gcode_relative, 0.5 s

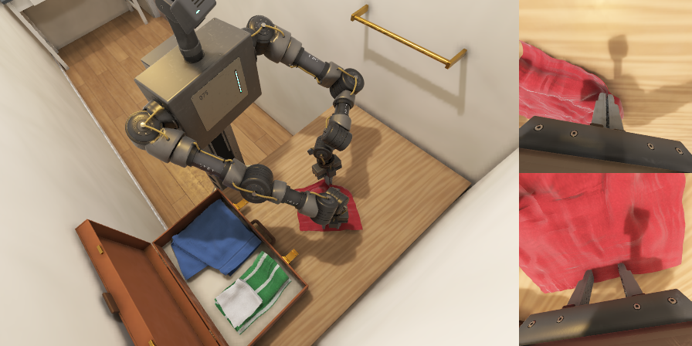R 604 3 794, 7 -8 -99, 77 64 0, 44. L 488 151 825, 23 -5 -97, 39 92 4, 2. Base. Camera 749 -359 1927, -41 28 -87, 74 66 -14

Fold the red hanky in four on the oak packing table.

T1 G91 G1 X0.0 Y0.0 Z0.0 A0.0 B0.0 C0.0 S44.5
T2 G91 G1 X2.9 Y7.8 Z8.2 A-0.4 B-0.5 C-2.2 S1.6
